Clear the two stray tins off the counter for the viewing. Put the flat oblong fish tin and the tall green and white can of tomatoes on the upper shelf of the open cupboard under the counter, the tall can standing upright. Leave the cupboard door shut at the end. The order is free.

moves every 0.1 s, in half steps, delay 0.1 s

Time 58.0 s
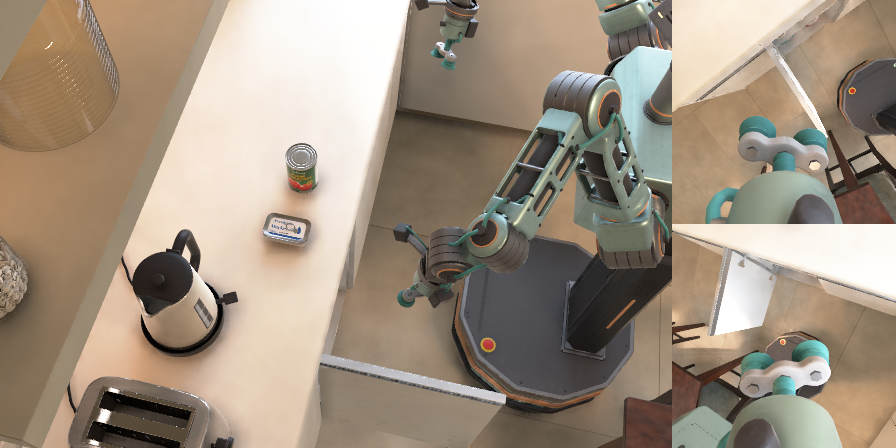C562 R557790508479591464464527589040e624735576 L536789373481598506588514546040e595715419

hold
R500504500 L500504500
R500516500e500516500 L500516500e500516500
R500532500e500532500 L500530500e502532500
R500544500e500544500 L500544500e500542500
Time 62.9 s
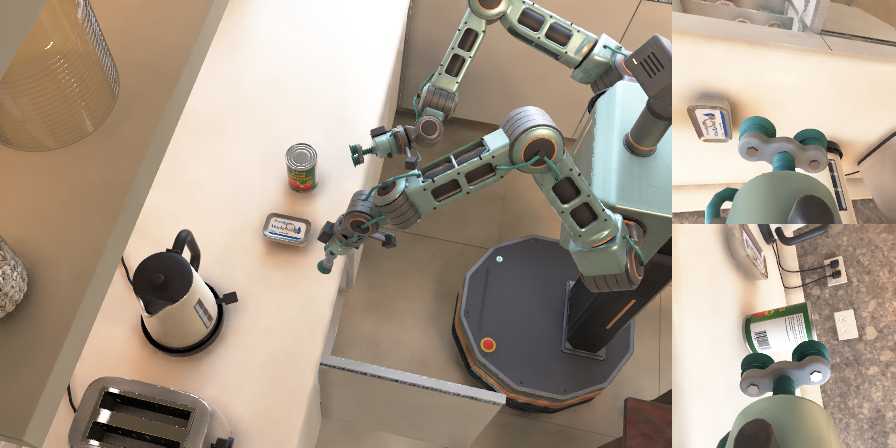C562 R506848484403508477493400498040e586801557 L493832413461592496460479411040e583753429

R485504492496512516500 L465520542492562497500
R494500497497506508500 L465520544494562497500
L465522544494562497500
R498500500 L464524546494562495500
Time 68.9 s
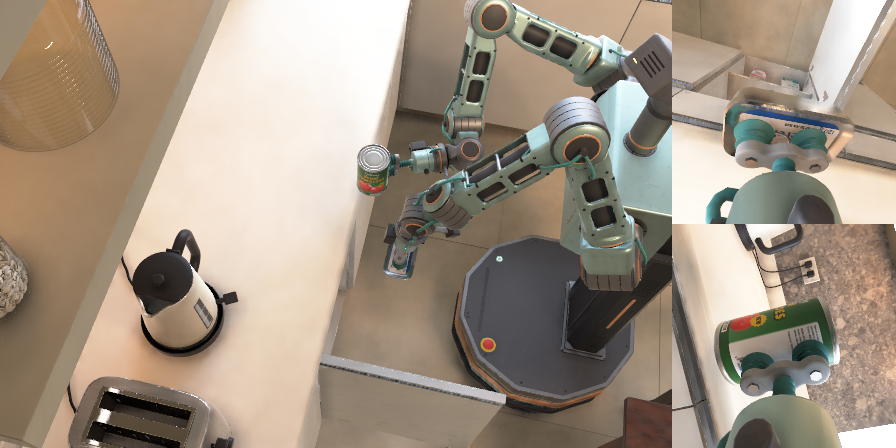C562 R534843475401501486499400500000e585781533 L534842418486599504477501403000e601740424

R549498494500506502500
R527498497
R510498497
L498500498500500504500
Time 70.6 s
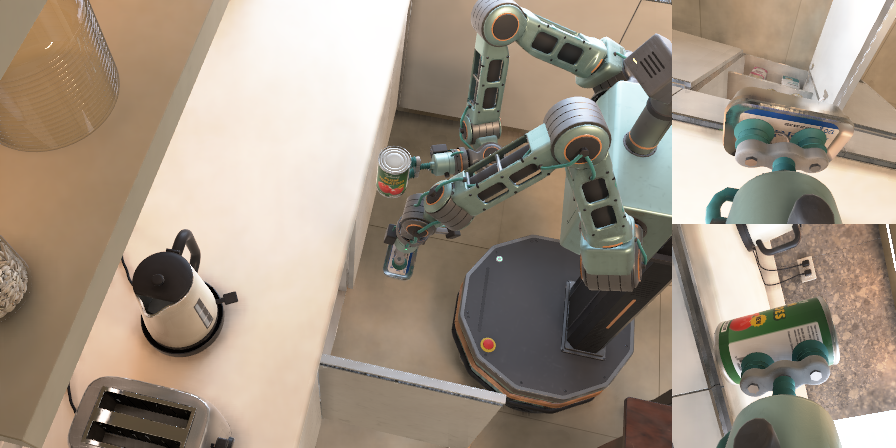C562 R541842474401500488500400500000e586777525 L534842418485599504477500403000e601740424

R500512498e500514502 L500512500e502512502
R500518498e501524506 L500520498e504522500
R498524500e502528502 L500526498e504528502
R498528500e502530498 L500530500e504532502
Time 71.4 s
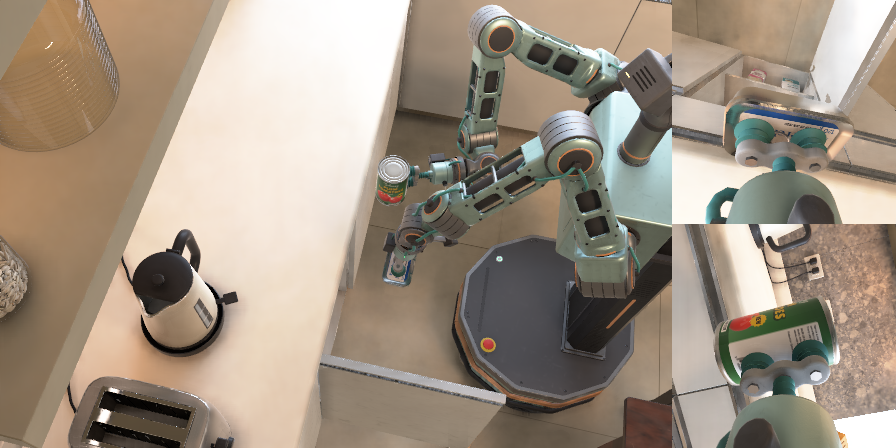C562 R541855473401500488500400500000e586790524 L534855418485599504477501403000e600753424

R500542500e501540492 L500540500e502540504
R500536498e500540500 L500536500e504540502
R500538498e500540498 L500538500e502542502
R500540500e501540494 L500542500e502542502
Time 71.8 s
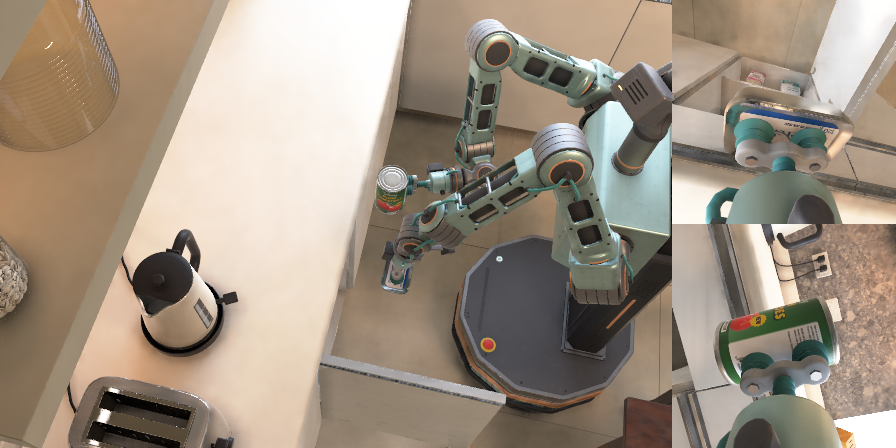C562 R541863473401500488500400500000e586796524 L534863418485599504477501403000e600760424

R498540500e501540494 L500542498e502542504
R498536498e500538498 L500538498e504540502
R500534500e500538500 L500534500e504540502
R502538500e500538496 L500538500e502540504
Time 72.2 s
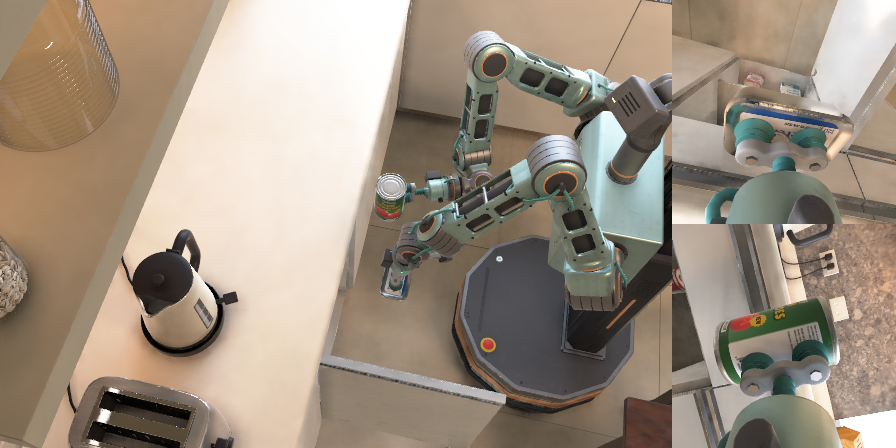C562 R541872473401500488500400500000e586805524 L534872418485599504477501403000e600769424

R500540500e501538494 L500540498e502540504
R498538498e500538496 L500538498e502540502
R500536498e500538498 L500536500e504540502
R500536500e500538498 L500536500e504540502
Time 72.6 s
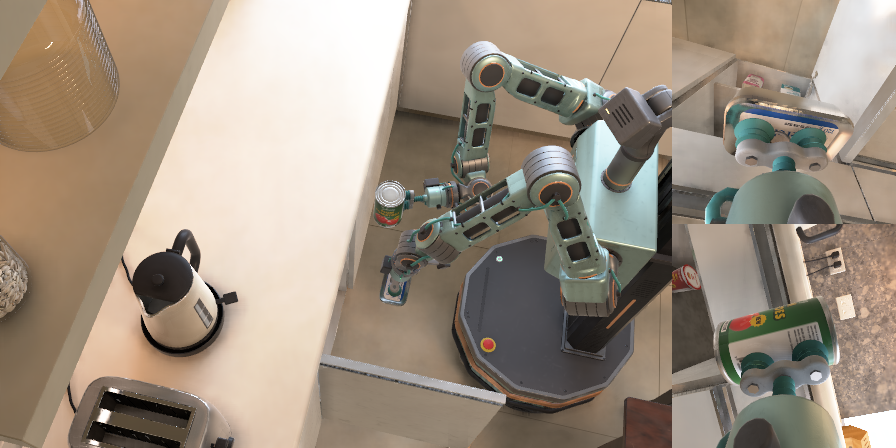C562 R541882473401500488500400500000e586816524 L534882418485599504477501403000e600779424

R500536500e500538496 L500538500e502540502
R500536500e500538496 L500538500e502540502
R500538498e500538496 L500538498e502540504
R500538498e501538494 L500538498e502540504
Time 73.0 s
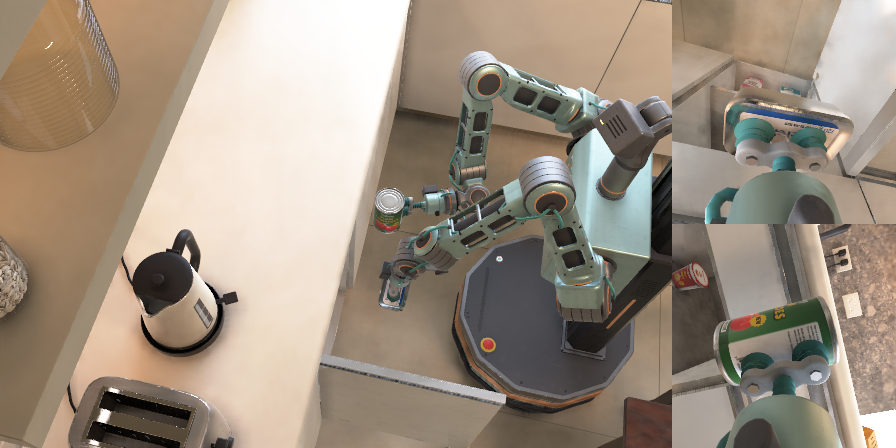C562 R541890474401500488500400500000e586824524 L534890418485599504477501403000e600788424

R500538500e501538494 L500538500e502540504
R500538500e500538496 L500538500e502540502
R500536500e500538496 L500538500e502540502
R500536498e500538498 L500538500e502540502
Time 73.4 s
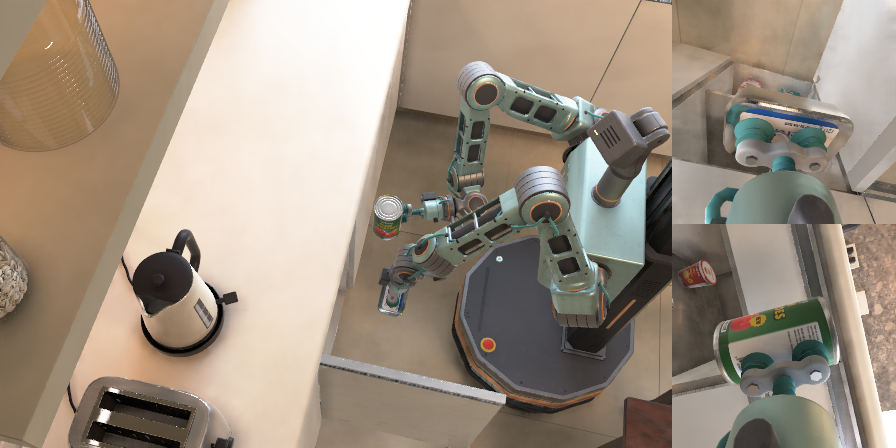C562 R541899473401500488500400500000e586833524 L534899418485599504477501403000e600796424

R500536498e500538496 L500538500e502540504
R500536500e500538496 L500538500e504540504
R500536500e502538498 L500536498e504540502
R500540500e500540496 L500538498e504540502
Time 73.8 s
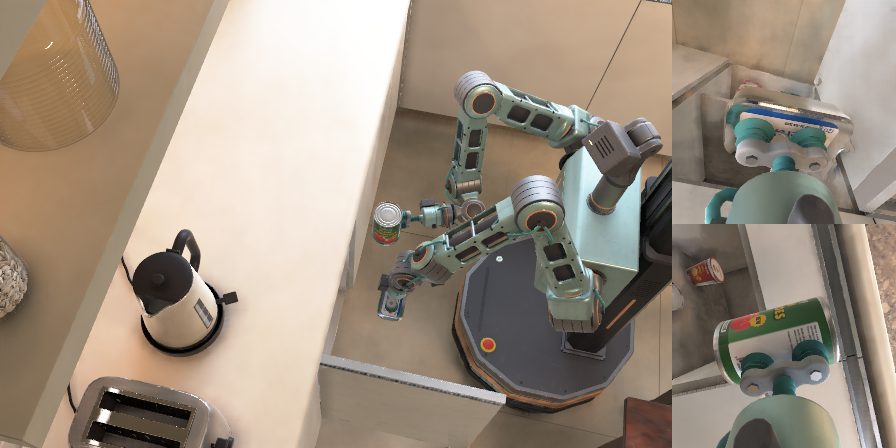C562 R541906473401500488500400500000e586839524 L534906418485599504477501403000e600803424

R500538500e500540496 L500538500e504540502
R498538498e500540496 L500540500e502542502
R500538498e500540496 L500540500e502542504
R500538500e500540496 L500540500e502542504
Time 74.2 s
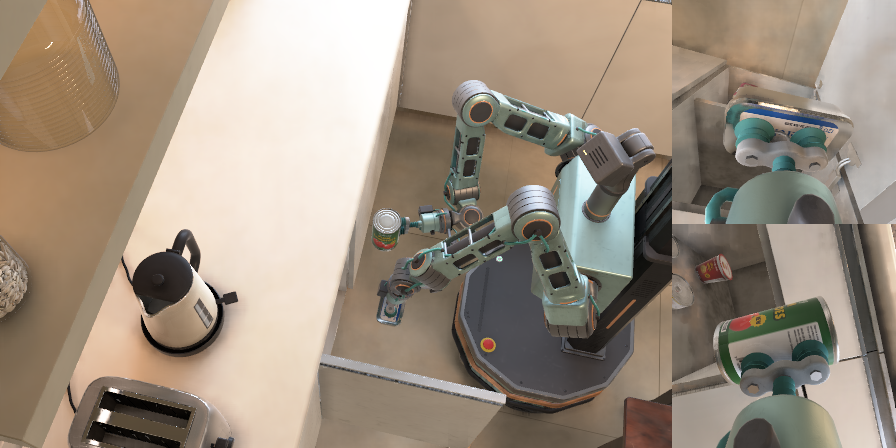C562 R541916473401500488500400500000e586850524 L534916418485599504477501403000e600814424

R500540500e500540496 L502540500e502542502
R500538500e500540496 L502538500e504540502
R500538500e500540496 L500538498e502540502
R500538500e500538498 L500538498e502540504
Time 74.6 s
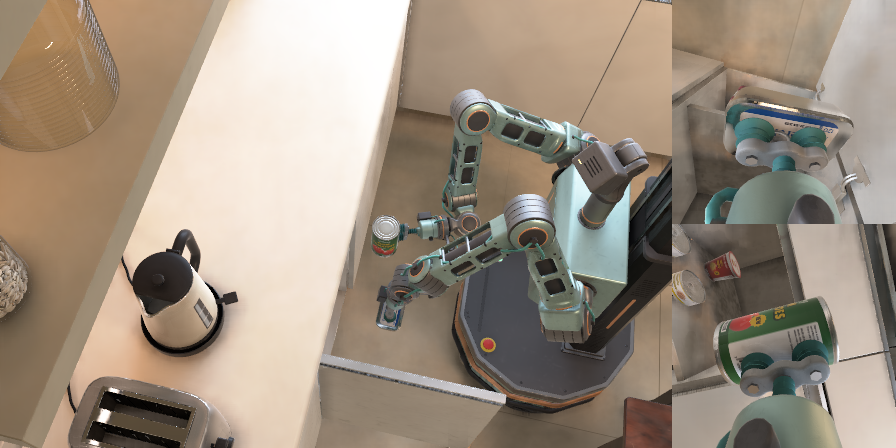C562 R541925473401500488500400500000e586859524 L534925418485599504477501403000e600823424

R500538500e501538494 L500540500e502540504
R500536498e500538496 L500538500e502540502
R500536498e500538496 L500536500e504540502
R500536500e500538498 L500534500e504540502
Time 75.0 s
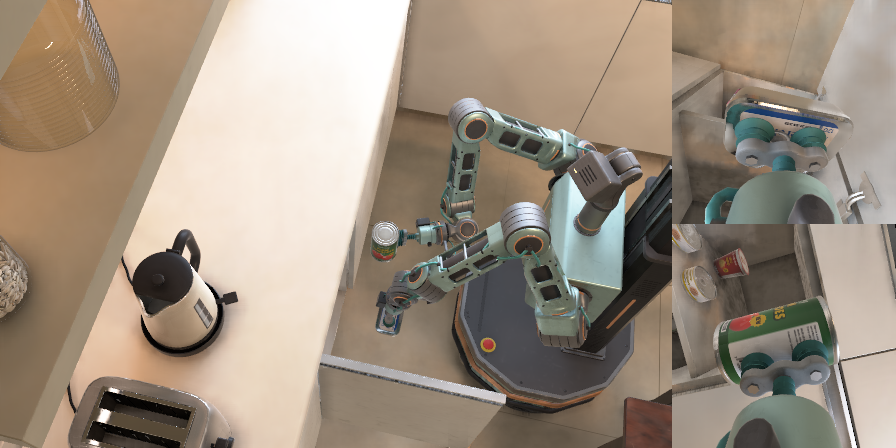C562 R541934473401500488500400500000e586868524 L534934418485599504477501403000e600831424

R500532500e502538502 L500532500e506538503
R500526500e503536510 L500528500e508536501
R500520500e502528504 L500520500e506528503
R500512500e500516496 L500514500e504518502
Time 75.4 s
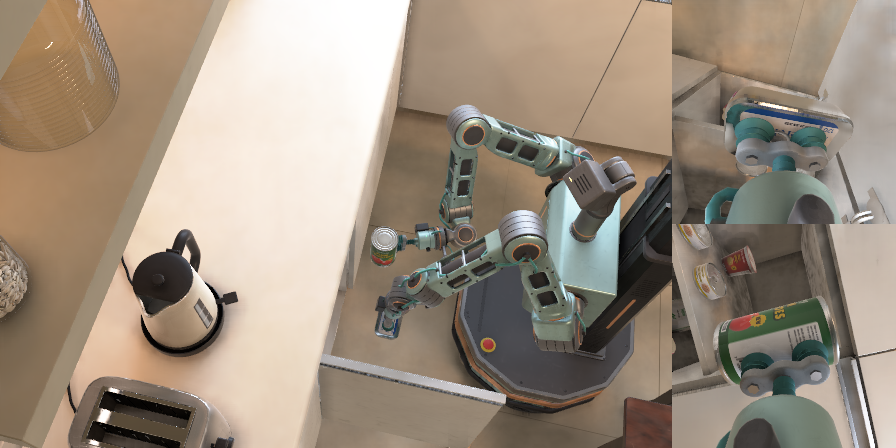C562 R541941474401500488500400500000e586876526 L534940418485599504477501403000e601839424

R500504498e501506492 Le500508504
Re499500492
R500500500
hold
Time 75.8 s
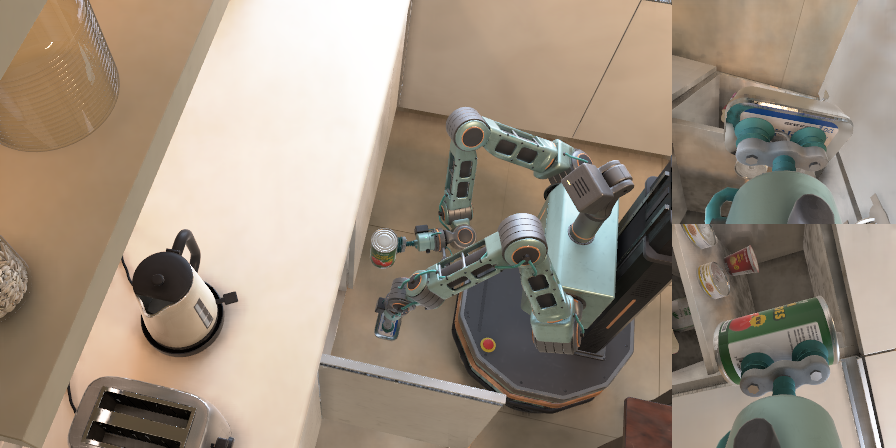C562 R541942473401500488500400500000e586876526 L534942418485599504477500403000e601840424

hold
R491506495500502502500
R477514487500504502500
R460526477500506500500
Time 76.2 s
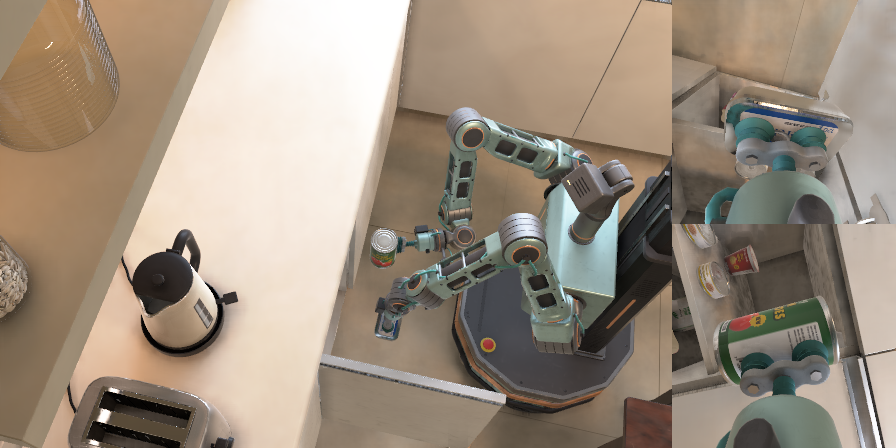C562 R540943473401500489500400500000e585880526 L534942418485599504477500403000e601840424

R445536469498508500500
R432546462498510502500 L500500500
R422550459500512502500
R417548466500510502500
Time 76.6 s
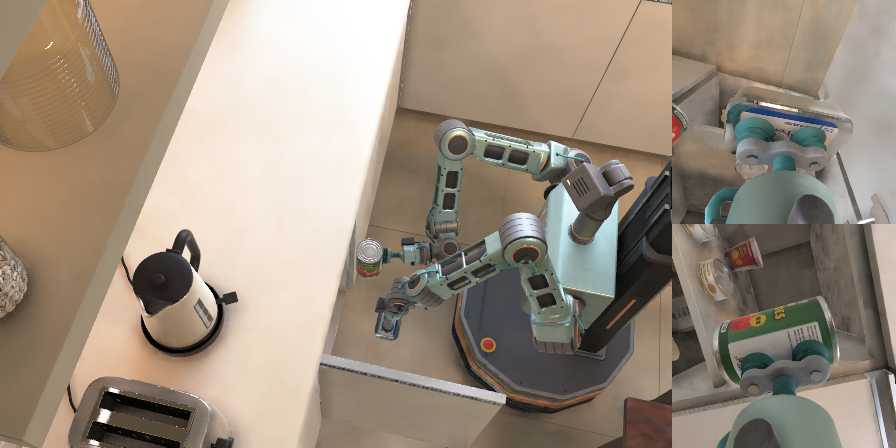C562 R527952466400500496500400500000e578903528 L534942418485599504477500403000e601840424

R416540478500506502500
R416530492500504500500
R415522504
R414518514
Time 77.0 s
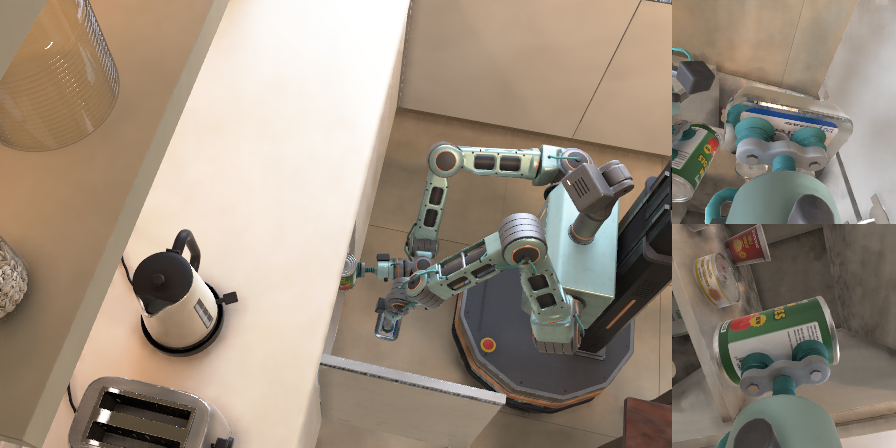C562 R509960462400500502500400500000e577922530 L534942418485599504477500403000e601840424

R414516516
R414514516
R414514516
R416514516
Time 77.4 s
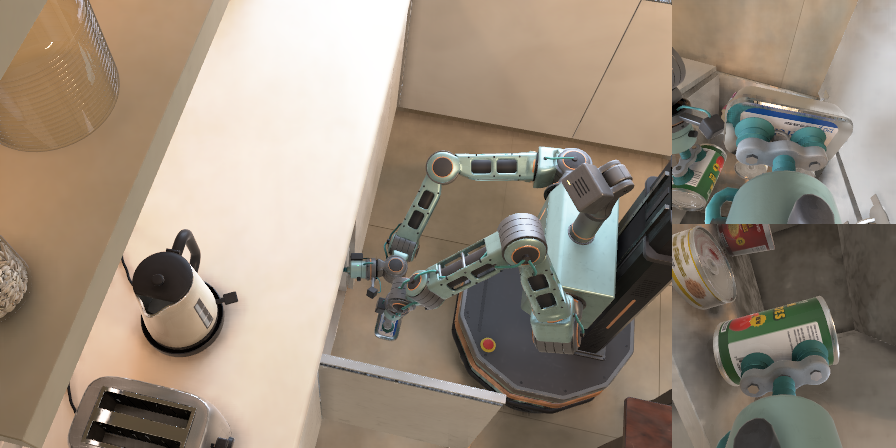C562 R489964465400500502500400500000e578932528 L534942418485599504477500403000e601840424

R420514513
R433512508
R449512506
R469512505
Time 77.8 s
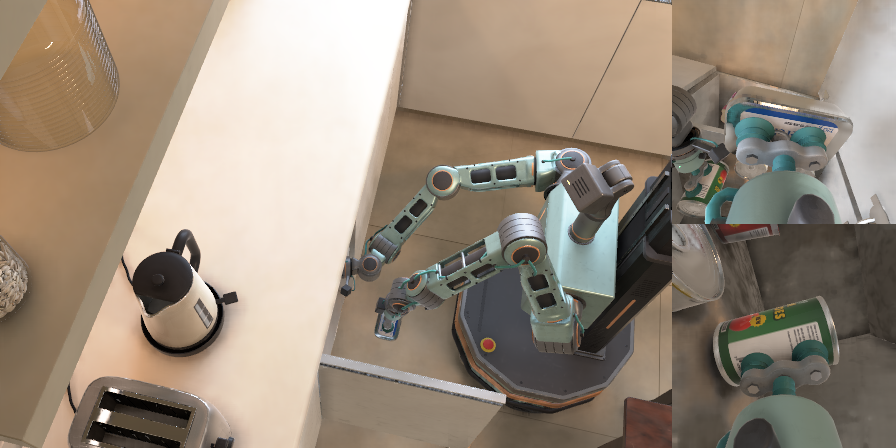C562 R473968468400500501500400500000e578939518 L534942418485599504477500403000e601840424

R484510500
R494510497
R498508498500500500530
R500504498
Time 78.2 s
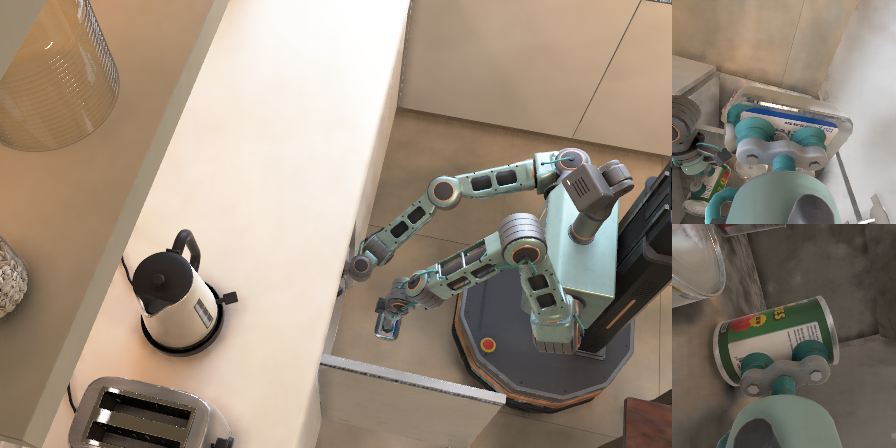C562 R470971469400500501500400500000e579941514 L534942418485599504477500403000e601840424

hold
hold
hold
hold
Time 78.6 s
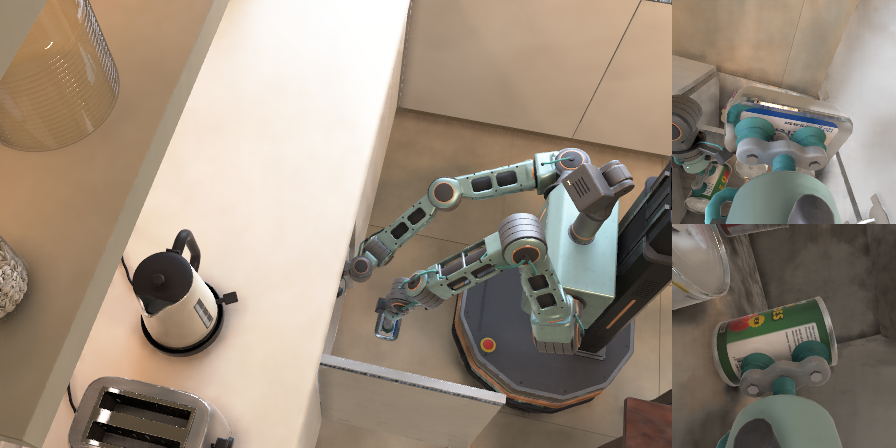C562 R470972468400500501500400500040e579941514 L534942418485599504477500403000e601840424

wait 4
R500500502
hold
hold
R500500500
hold
R502500500
R508500499 L500498500499498506500
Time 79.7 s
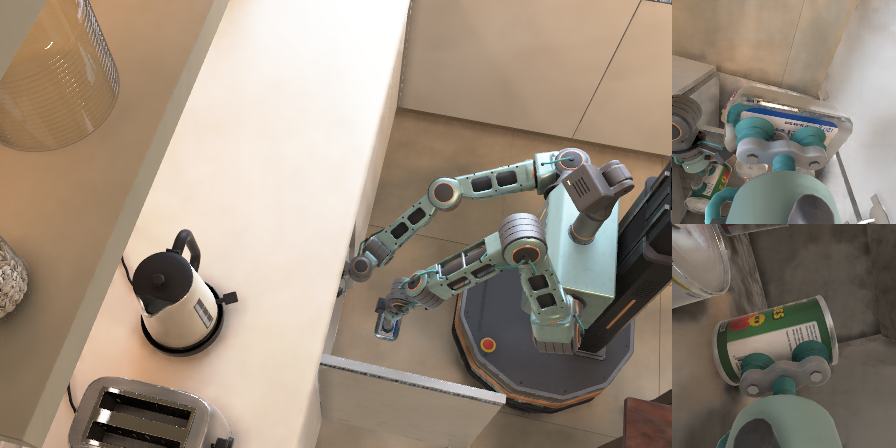C562 R470972469400500501500400500040e579941514 L534942418485599504477500403000e601840424

R518498500 L500498500499498512500
R536494498498500498500e497492542 L498498500498498518500
R555490496 L496498502497498524500e520494504
R575486493501500494500 L496498502499496530500e523488493
